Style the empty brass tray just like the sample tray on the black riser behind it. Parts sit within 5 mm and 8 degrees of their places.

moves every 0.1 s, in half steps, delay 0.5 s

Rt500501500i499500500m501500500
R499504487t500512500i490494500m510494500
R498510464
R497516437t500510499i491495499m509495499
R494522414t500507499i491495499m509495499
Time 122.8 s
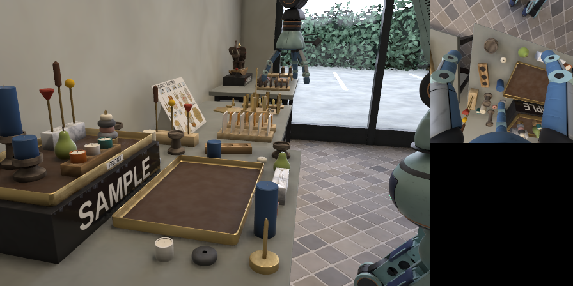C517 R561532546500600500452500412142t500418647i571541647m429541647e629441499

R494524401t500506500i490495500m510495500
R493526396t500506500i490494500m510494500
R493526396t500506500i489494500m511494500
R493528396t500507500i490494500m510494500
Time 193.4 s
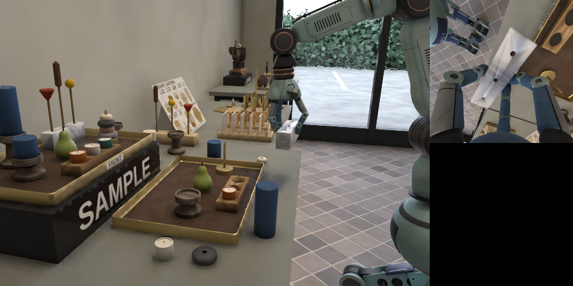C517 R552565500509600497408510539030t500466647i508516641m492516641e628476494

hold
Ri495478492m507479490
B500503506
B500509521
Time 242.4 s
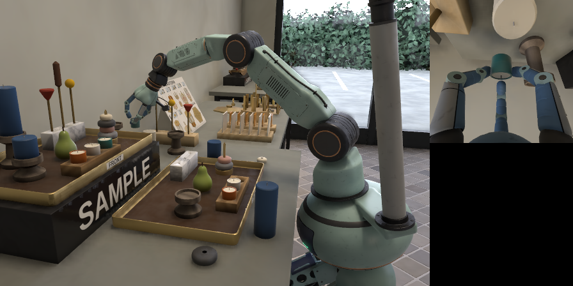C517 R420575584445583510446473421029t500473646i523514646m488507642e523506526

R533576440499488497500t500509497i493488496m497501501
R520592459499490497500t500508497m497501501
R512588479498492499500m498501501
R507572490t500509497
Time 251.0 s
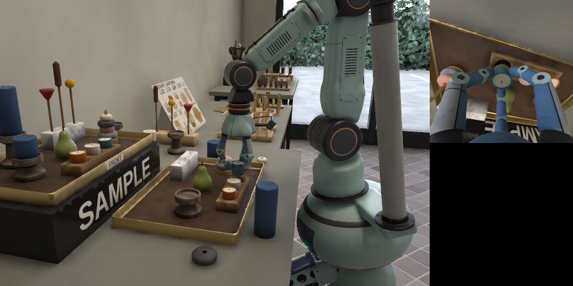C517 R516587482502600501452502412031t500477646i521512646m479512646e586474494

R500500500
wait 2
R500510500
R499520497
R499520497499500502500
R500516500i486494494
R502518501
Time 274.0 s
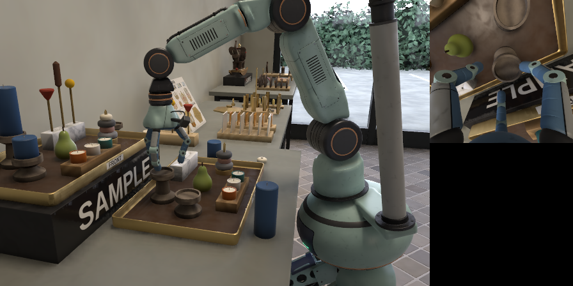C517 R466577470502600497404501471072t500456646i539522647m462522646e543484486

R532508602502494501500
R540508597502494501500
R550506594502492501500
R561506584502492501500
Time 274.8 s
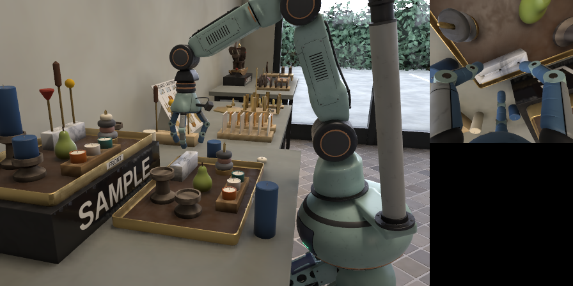C517 R480577513501600496407500462072t500456646i538522647m462522646e554479493

R600506531501492498500
R602506526501492498500
R602508526501494498500
R605514525501494498500
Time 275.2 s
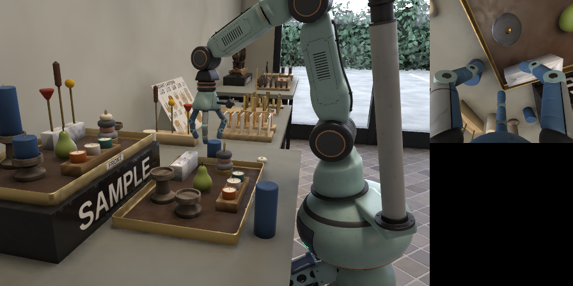C517 R496578529501600496410499457072t500456646i538522647m462522646e561477493

R601522523501494498500
R589538522501496498500
R575552518501496498500
R545552511501496498500
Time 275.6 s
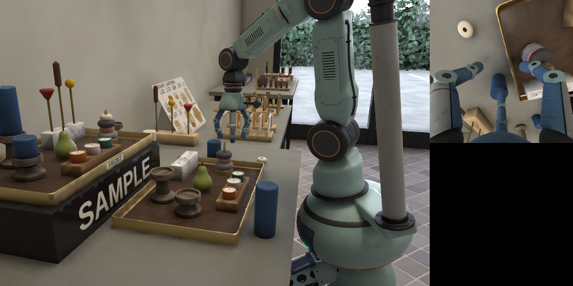C517 R517580535500600496412498452072t500456646i538522647m462522646e571475486

R520544504
R506526501
R502510501
hold
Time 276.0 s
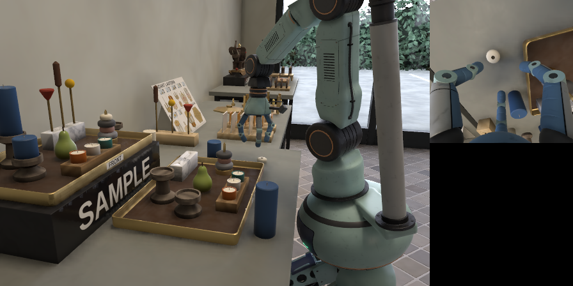C517 R538586540500600495414498449072t500456646i538522647m462522646e573475480

hold
hold
hold
hold
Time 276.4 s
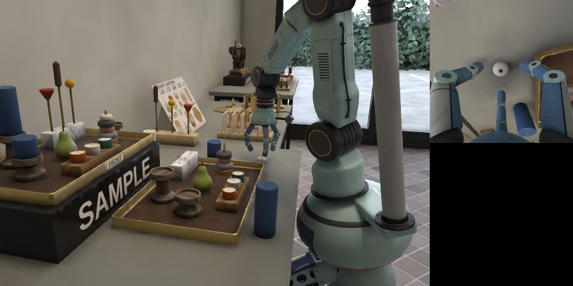C517 R542594542501600495415498448072t500456646i538522647m462522646e570475483

R500520500t500512500i489494500m510494500
R500540500
R499542502t500501500i498499500m501499500
R500532500t500505499i492496498m508496498
R500518500t500503500i497498500m503498500
Rt500507499i491495498m508495498
Rt500512497i486492495m514492495
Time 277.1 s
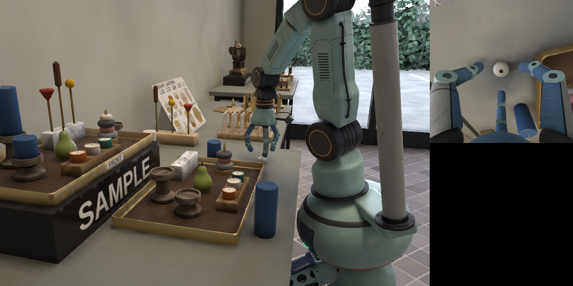C517 R542595542501600496415498448067t500459646i537521647m464521647e569475485

Rt500500501i501501501m499500501
Rt500502501i499500502m496502502
Rt500499501i501501502m498501502
Rt500506498i492495497m508496498
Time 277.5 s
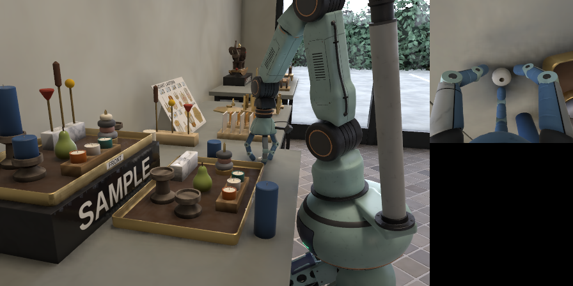C517 R542602542501600496415498448048t500467646i527516646m473516646e565476490

Rt500504500i496498500m503498500
Rt500503501i497498501m503499501
Rt500501500i498499500m502499500
Rt500504498i493495496m508495497
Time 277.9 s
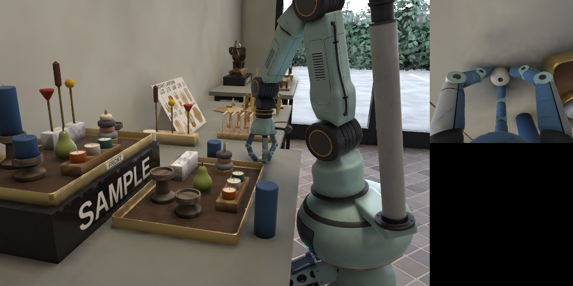C517 R542602542501600496415498448039t500472646i523513646m476514646e565476490

Rt500509496i488492493m513492494
Ri489493494m512493494
Ri489494495
Rm511495495
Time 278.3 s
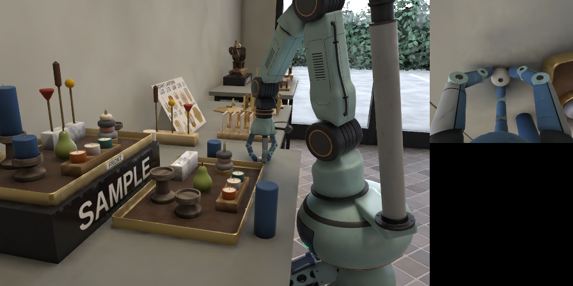C517 R542602542501600496415498448033t500475646i520512647m478513646e565476490

Ri489495495
hold
R498496499
R497480497
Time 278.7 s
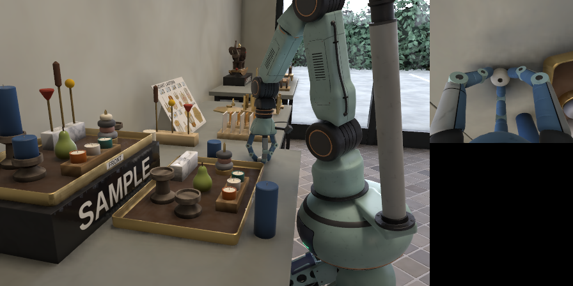C517 R542602542501600496415498448030t500475646i518510645m479511646e565476490

R492460492
R478442481
R460434467
R445438456500498500500
R437442450
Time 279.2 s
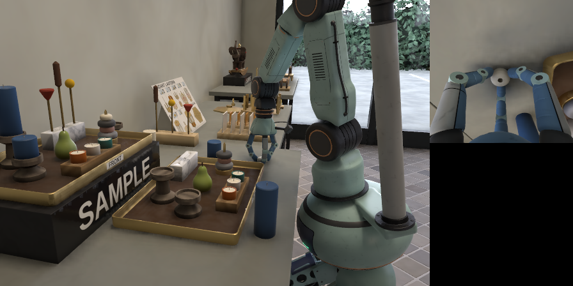C517 R542602542501600496415498448030t500476646i518511645m480511646e565476490

R436444447500500500500
R435444445502500501500
R435446445
R434450447
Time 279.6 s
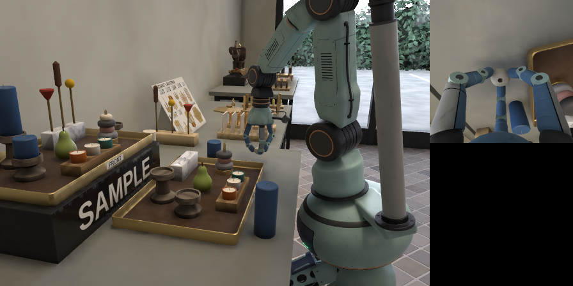C517 R537591538501600496415499448030t500476646i518511645m479511646e573475481

R434460447
R439472451
R458498466500500500500
R478520481
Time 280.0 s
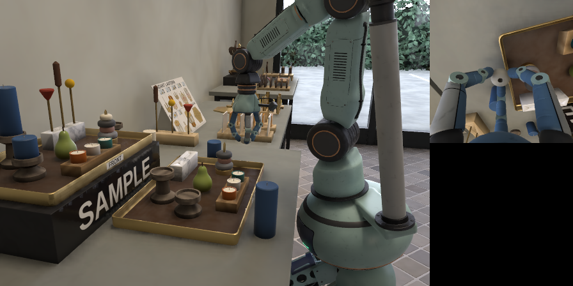C517 R524578526502600498415500447030t500476646i518511645m479511646e582475478

R492520494
R498508499
hold
hold
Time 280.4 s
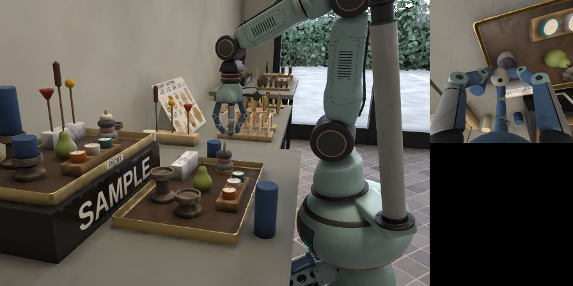C517 R510569515501600498415500447030t500476646i518511645m479511646e583474483

hold
hold
hold
R499508502
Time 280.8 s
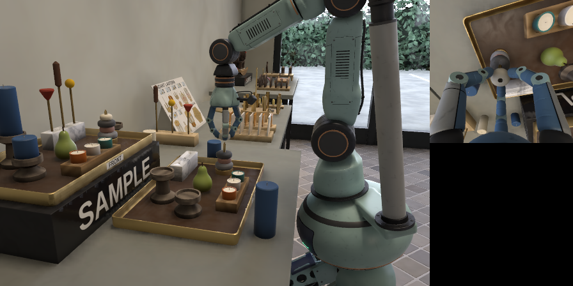C517 R507572513502600499415501447030t500476646i518511645m479511646e580474485

R498514504
R497516503
R497516501
R500518500
R500520500
R500526500
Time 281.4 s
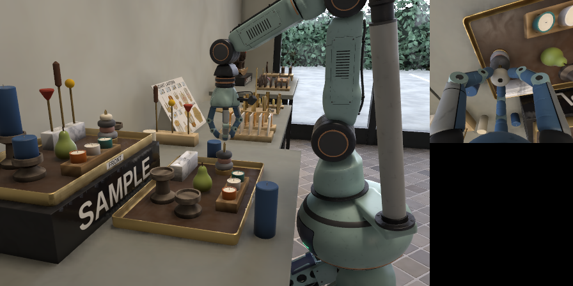C517 R507573513501600498415500447030t500476646i518511645m479511646e580474485

R500530500
R500526500
R500518500
hold
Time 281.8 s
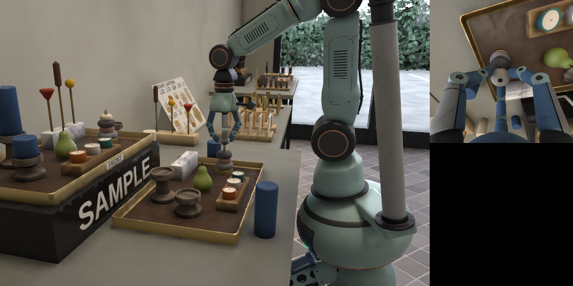C517 R507577513502600498415500447030t500476646i518511645m480511646e578474486

hold
Rt500506498i493496497m508495497
Rt500502499i497498499m503498499
Rt500499500i501500500m499501500
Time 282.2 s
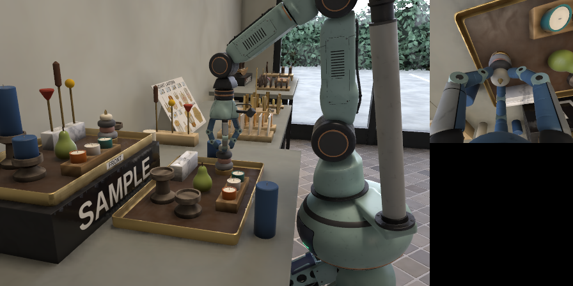C517 R507583513502600498415500447030t500476646i518511645m480511646e575474487

Rt500497500i503502500m497502500
Rt500496500i503502500m497502500
R500502500
Rt500499500i503502500
hold
Ri502501500m498501500
hold
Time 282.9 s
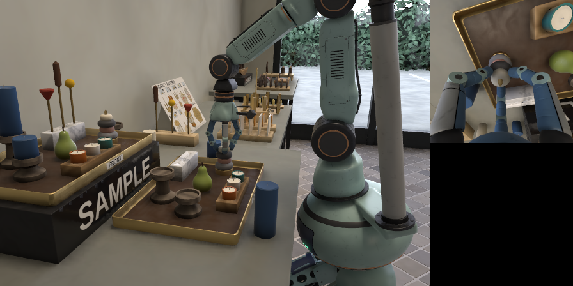C517 R507583513501600498415500447034t500474646i520511646m478513646e575474487

Rm498501501
hold
Rt500499501i501501501
R500496500t500493501i507504501m495503501
R500476500t500490500i509505500m492505500
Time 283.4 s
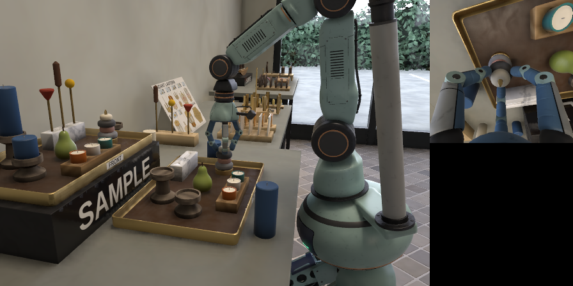C517 R507584513501600499415500447040t500472646i524514646m476514645e575474487

R494456504i508504500
R469454521501494503500
R441464539501486503500t500498500
R422484553500482504500i501501500
R413502558500478504500
R412512560499476506500
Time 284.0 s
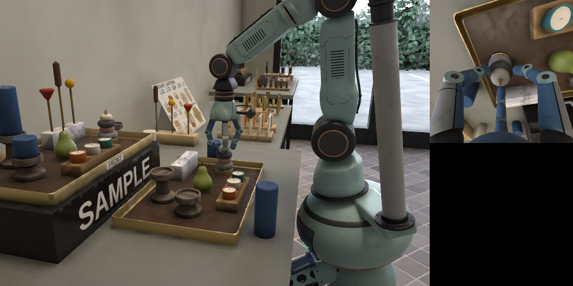C517 R507582513501600498415500447052t500466647i529517646m471517647e576474487

R410516559499474506500
R408514553500472509500
R404514543500470509500
R400516534500470509500
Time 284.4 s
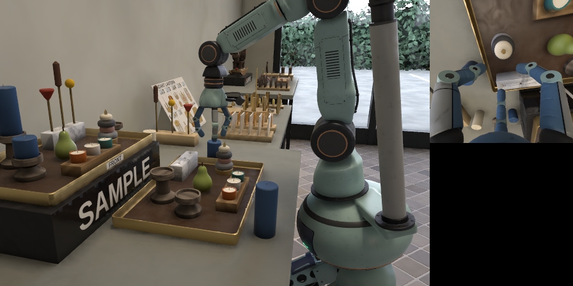C517 R496574521499600499420499440061t500461646i533519646m466519646e569475489

R396516528499470508500
R395514519499470508500
R392514511499470508500
R394516501497472507500
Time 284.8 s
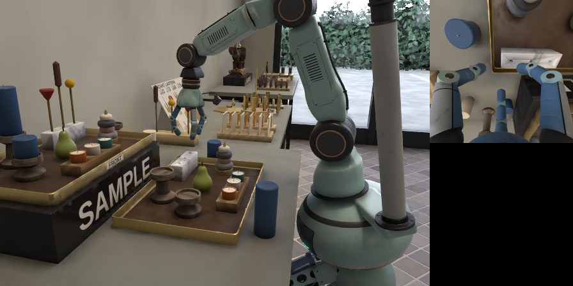C517 R476577533496600497433495426062t500461646i534519646m466519646e550481498

R392516496497474507500
R395514495497478507500
R403512496498480505500
R422510498498484505500
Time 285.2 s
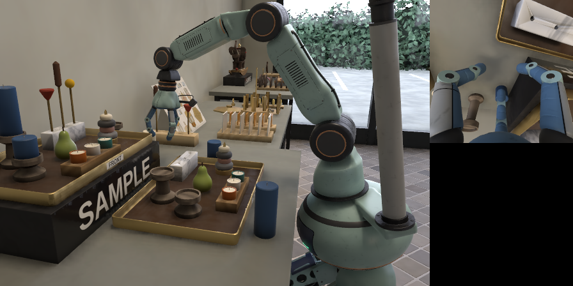C517 R454580539492600495452491413062t500461646i534519646m466519646e533490506

R444508497498490504500
R471504496
hold
hold
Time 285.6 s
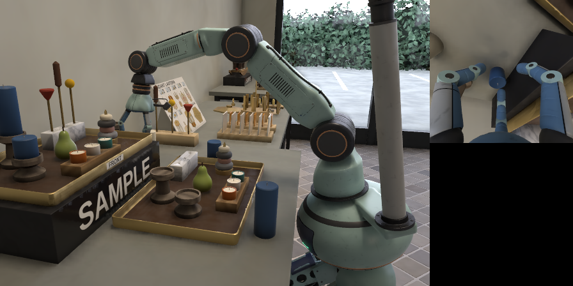C517 R431583539490599490470488406062t500461646i534519646m466519646e517506512

hold
R499500502
hold
hold
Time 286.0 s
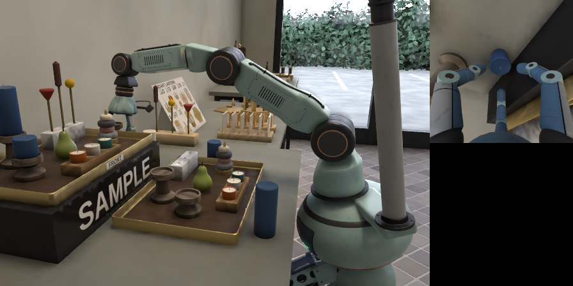C517 R419584538489599488478486403062t500461646i534519646m466519646e507520515

hold
R500518500
R500536500
R500546500498500499500
R500544500
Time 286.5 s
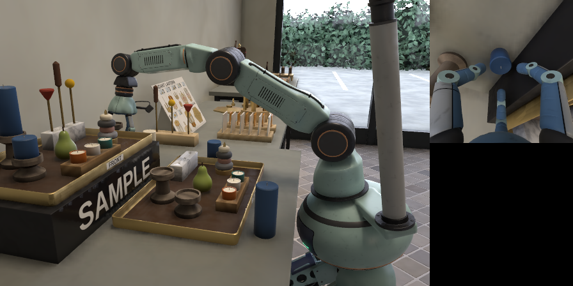C517 R419584538488599488478486404062t500461646i534519646m466519646e507520515

R500538500
R500526500
R500514500
hold
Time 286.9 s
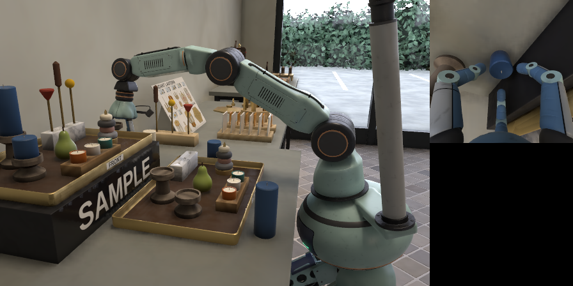C517 R419589538488599488478486404062t500461646i534519646m466519646e507520515

hold
hold
Rt500504500i496498500m504498500
hold
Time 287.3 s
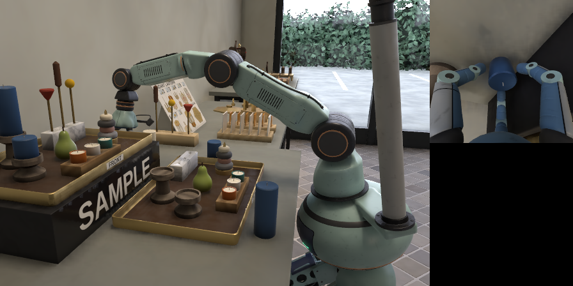C517 R419597538489599488478485404062t500461646i534519646m466519646e506522516

Rt500504500i496498500m504498500
Rt500504500i496498500m504498500
Rt500504500i497498500m504498500
Rt500504500i496498500m504498500
Rt500504500i496498500m504498500
Rt500501499i498498499m502498499
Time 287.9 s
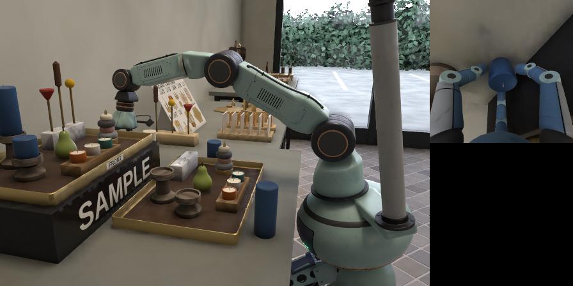C517 R419597538489599488478485404055t500464646i531518646m469518646e506522516

Rt500506498i492495497m509495497
Rt500511496i485491494m515491494
Rt500513496i484491494m516491494
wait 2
R500476500i485491494
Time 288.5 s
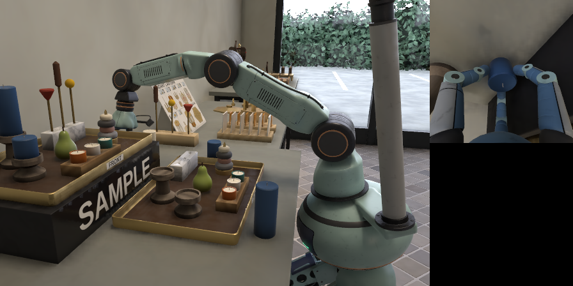C517 R419597538489599488478485404047t500469646i527516647m473516647e506522516

R500448500
R503418497
R507398494
R513392490
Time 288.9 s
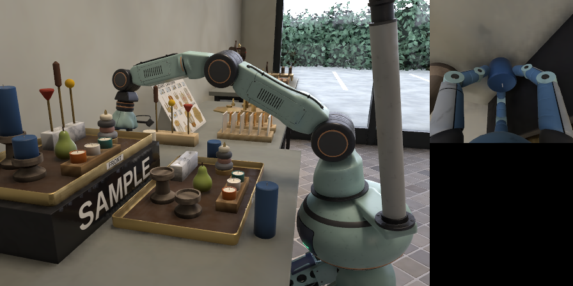C517 R419597538489599488478485404044t500469646i526516646m474515646e506522516

R517392486
R528394475
R540402465
R556422453
